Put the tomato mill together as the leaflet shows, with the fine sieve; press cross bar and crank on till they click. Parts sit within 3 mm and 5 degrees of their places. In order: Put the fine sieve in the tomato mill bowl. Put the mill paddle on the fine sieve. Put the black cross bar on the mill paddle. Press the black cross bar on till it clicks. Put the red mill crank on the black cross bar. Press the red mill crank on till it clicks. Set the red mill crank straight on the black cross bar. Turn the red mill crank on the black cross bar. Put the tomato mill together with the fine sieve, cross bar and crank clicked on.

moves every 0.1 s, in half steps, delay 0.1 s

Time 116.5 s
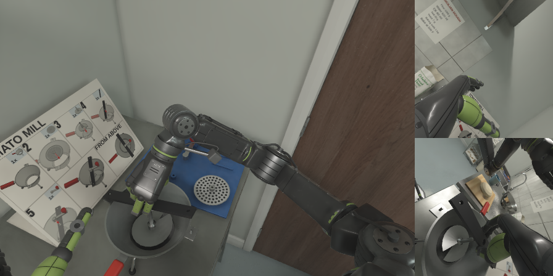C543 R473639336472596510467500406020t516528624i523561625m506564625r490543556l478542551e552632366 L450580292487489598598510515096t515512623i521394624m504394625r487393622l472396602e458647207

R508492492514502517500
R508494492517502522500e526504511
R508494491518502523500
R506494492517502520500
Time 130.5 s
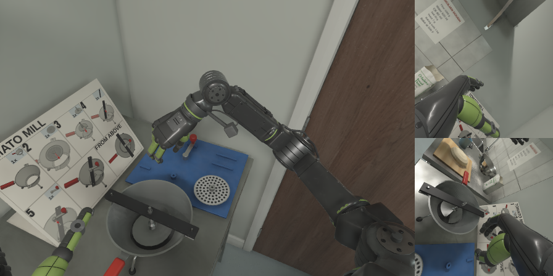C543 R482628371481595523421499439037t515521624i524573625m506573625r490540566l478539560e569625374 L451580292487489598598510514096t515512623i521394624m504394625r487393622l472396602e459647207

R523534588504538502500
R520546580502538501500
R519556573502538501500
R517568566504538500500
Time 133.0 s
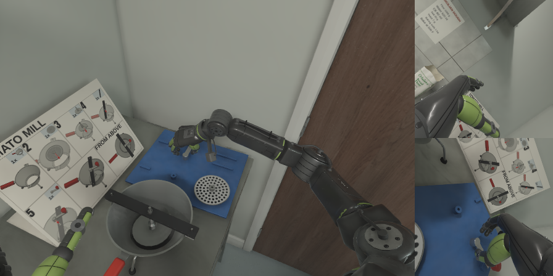C543 R491673411499594534400498503037t515521624i524573625m506573625r490540566l478539560e585640373 L451580293487489598598510515096t515512623i521394624m504394625r487393622l472396602e459647207

R501514498502502501500
hold
hold
Rt500505500i500496500m500495500
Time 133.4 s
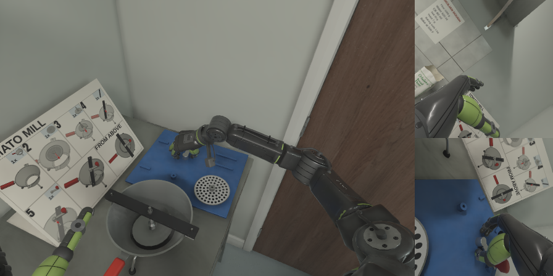C543 R491676411499594534400498504037t515521624i523573625m506573625r490540566l478539560e586641372 L451580293487489598598510515096t515512623i521394624m504394625r487393622l472396602e459647207

hold
Ri500496500m500495500
Rt500503500i500496500m500495500
Rt500503500i500496500m500495500
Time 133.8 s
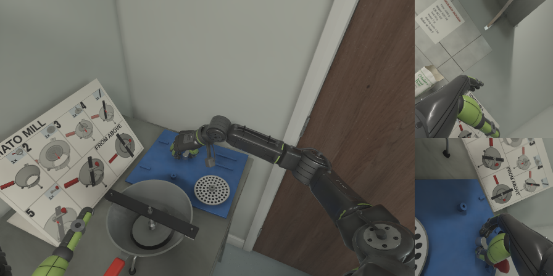C543 R491676411499594534400498504028t515525624i523569625m506568625r490540566l478539560e586641372 L451580293487489598598510515096t515512623i521394624m504394625r487393622l472396602e459647207

Ri500496500m500495500
Rt500503500i500496500m500494500
Rt500503500i500496500m500494500
Rt500503500i500496500m500494499
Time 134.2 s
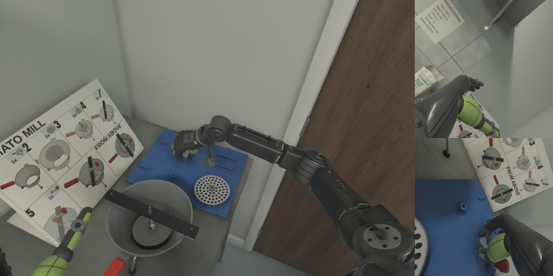C543 R491676411499594534400498504020t515528624i523564625m506562626r490540566l478539560e586641372 L451580293487489598598510515096t515512623i521394624m504394625r487393622l472396602e459647207

Rt500499500i500496500m500500499
Ri500496500
Ri500495500
Rt501509498i500498499m500495499r500500499l501500499
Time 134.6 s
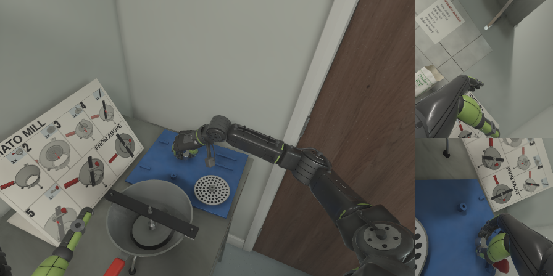C543 R491676411499594534400498504018t515527624i524560625m507561625r490540566l478539560e586641372 L451580292487489598598510515096t515512623i521394624m504394625r487393622l472396602e459647207

Rt501517496i499495498m499492498r500500497l501500497
Rt501514497i499497498m499494498
R500488496t501514496i499495498m499493497r500500497l501500497
R500476496t501514496i499493497m500492496r500500497l501500497
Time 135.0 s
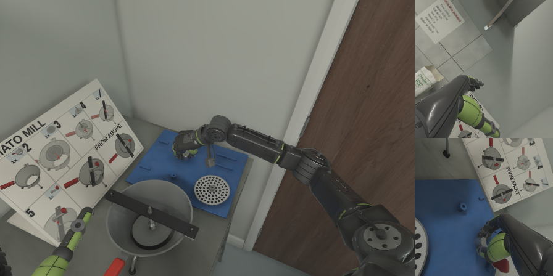C543 R491676411500594534400498504014t515530624i524560625m506559626r490540564l479539557e586641372 L451580293487489598598510515096t515512623i521394624m504394625r487393622l472396602e459647207

R501464498t501515496m500491496r500500497
R501460498i498493498r500500497l500500498
R501458498t501516495r500500497l500500498
R502462496t501518494i498492497m500489495l500500498
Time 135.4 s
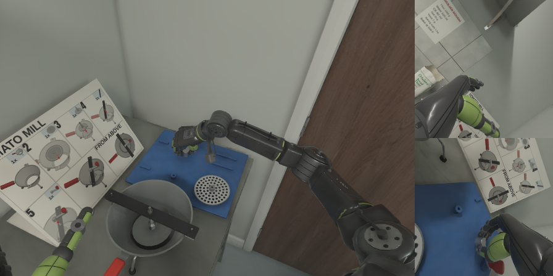C543 R490669411499594534400498504014t516530624i524559625m506559626r491540560l479539554e585638373 L451580293487489598598510515096t515512623i521394624m504394625r487393622l472396602e459647207

R502476496t501520494i498490497r500501498l500501498
Rt501520493m499488494
Rr499501499l500501499
Rr499501499l500501499
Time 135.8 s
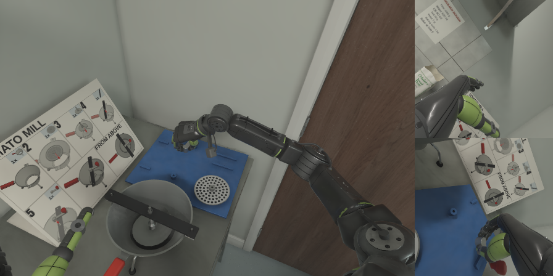C543 R491665411499594534400498504013t516531624i523559625m506559625r491541558l479540552e585637373 L451580293487489598598510515096t515512623i521394624m504394625r487393622l472396602e459647207

R500494496
R498478488
R496458479t500520493r500501499
R493436466503500499500
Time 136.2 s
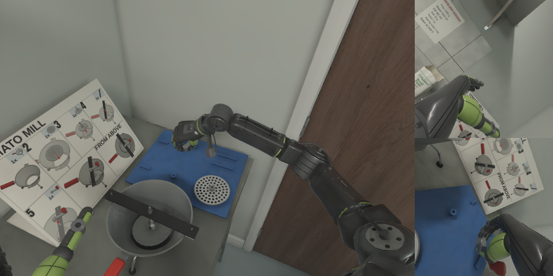C543 R490663410499594534400498504013t516531624i523559625m505559625r490541557l478541551e584636374 L451580293487489598598510515096t515512623i521394624m504394625r487393622l472396602e459647207

R490422457
R490412448503500499500
R488410443
R485418433503500499500
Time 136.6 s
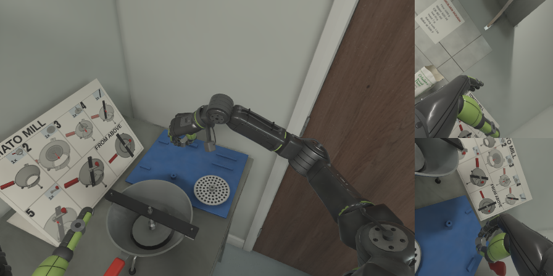C543 R488646401500593536400498504013t516531624i523559625m505559625r490542556l478541551e579631375 L451580292487489598598510515096t515512623i521394624m504394625r487393622l472396602e459647207

R484426426
R480438413503500499500e456474496
R479454406503500499500t499519493m500488494r500501499e455478494
R478470399503500499500e452484490
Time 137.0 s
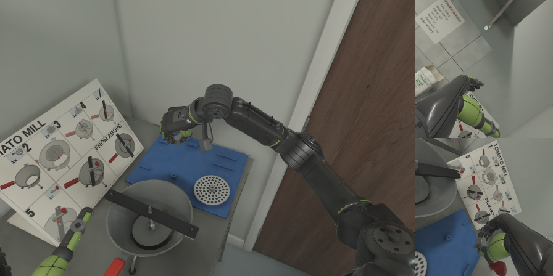C543 R485633387500593537400499504013t516531624i523559625m505559625r490542556l478541551e573627374 L451580293487489598598510515096t515512623i521394624m504394625r487393622l472396602e459647207

R478482399503500499500
R477490397503500499500
R477496397503500499500
R477502395
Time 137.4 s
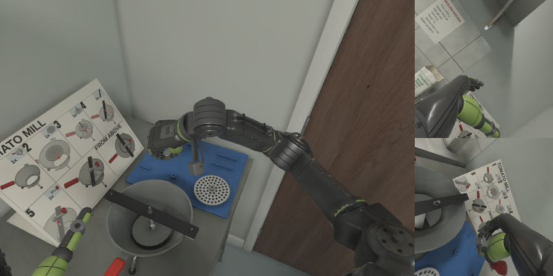C543 R480629363501592539400499504013t515531624i523559625m506559625r490543556l478541551e559625370 L451580292487489598598510515096t515512623i521394624m504394625r487393622l472396602e459647207

R479504397503500499500
R480512404
R483520417503498499500e455494474
R490526441503498499500e474488485
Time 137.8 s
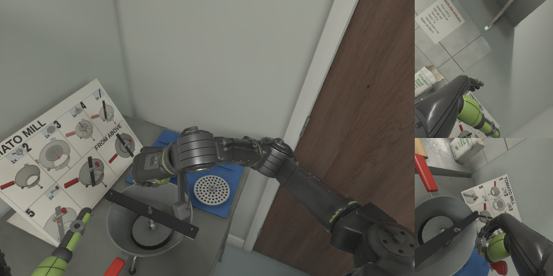C543 R475631344501591540400500504013t515531624i523559625m506559625r490543556l478541551e549625365 L450580292487489598598510515096t515512623i521394624m504394625r487393622l472396602e459647207

R494524463503500499500e486496492
R500516485e493502495
Re500504500
R502498501
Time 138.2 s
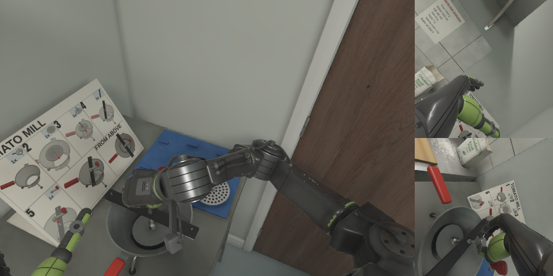C543 R473636335502591542400500503013t515531624i523559625m506559625r490543556l478541551e546624363 L450580292487489598598510515096t515512623i521394624m504394625r487393622l472396602e459647207

hold
R503498499
R503502499497502501500
R503508499495504502500
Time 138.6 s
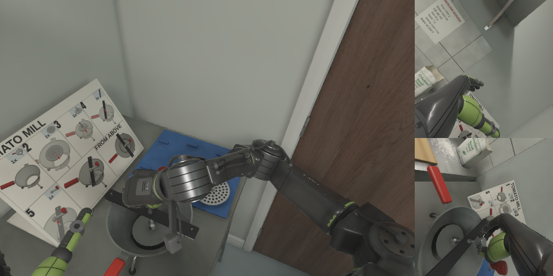C543 R473636336502591542400500503013t515531624i523559625m506559625r490543556l478541551e546624363 L450580292487489598598510515096t515512623i521394624m504394625r487393622l472396602e459647207

R503510499
R503508499
R502504501
R501504503t500519494m500487493
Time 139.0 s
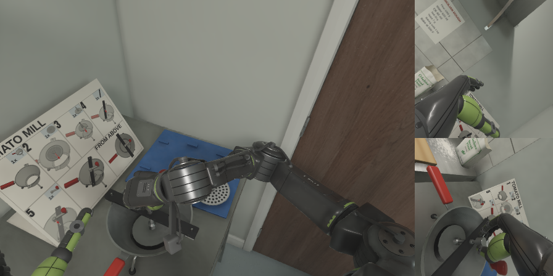C543 R473639335502592539400500505013t515531624i523559625m506559625r490543556l478541551e547626363 L450580292487489598598510515096t515512623i521394624m504394625r487393622l472396602e459647207

R501504503
R501502503
R502502501
R503504499
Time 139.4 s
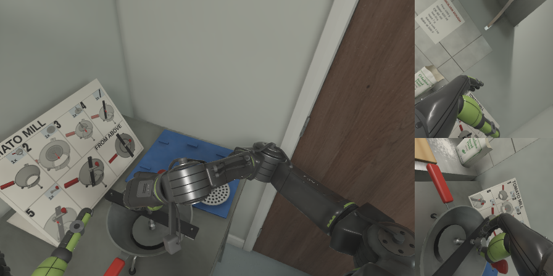C543 R473640336502592539400500505014t514530624i523558625m507559625r490543556l478541551e547627364 L450580292487489598598510515096t515512623i521394624m504394625r487393622l472396602e459647207

R503506499
R503508499
R503508499t501521493i499492497m498488494
R503508499
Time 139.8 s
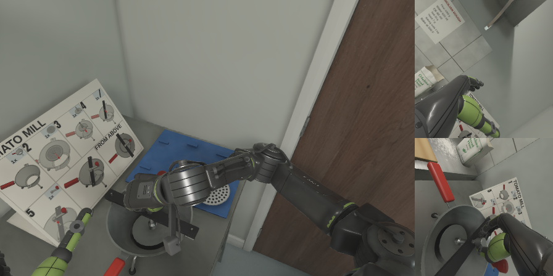C543 R473642336502592539400500505014t514530624i523558625m507559625r490543556l478541551e547628364 L450580292487489598598510515096t515512623i521394624m504394625r487393622l472396602e459647207

hold
hold
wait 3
R504500502
hold
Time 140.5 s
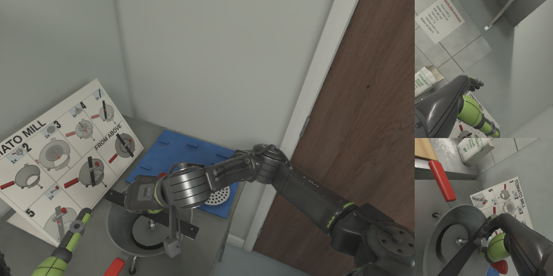C543 R473643336502592539400500505013t514530624i524558625m506559625r490543556l478541551e548628364 L450580292487489598598510515096t515512623i521394624m504394625r487393622l472396602e459647207

hold
R502500501500506500500t502524492i498491497m499485493
R502500501500512500500t502519494i498493497m499488494
Rt501507498i500498499m500496498
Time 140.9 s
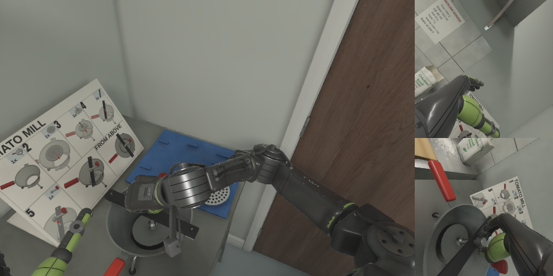C543 R473643336502592539400499507013t514530624i524558625m506558625r490543556l478541551e548628364 L450580292487489598598510515096t515512623i521394624m504394625r487393622l472396602e459647207

Rt500499500i500501500m501501500
Rt500497500i500503500m501503500
Rt500495500i500505500m500505500
Rt501488500i500514500m500515499r500498504l500500503
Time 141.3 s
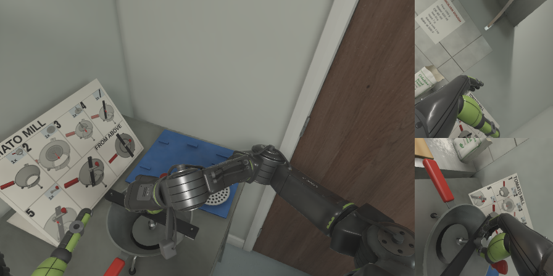C543 R473643336504592539401500510018t514528624i524561625m506561625r490543556l478541551e547628363 L450580292487489598598510515096t515512623i521394624m504394625r487393622l472396602e459647207

Rt501492500i500513500m500512500r500499503l500499503
Rt501497500i500508500m500507500r500498506l501498506
Rr500499504l500498504
Rl500500503
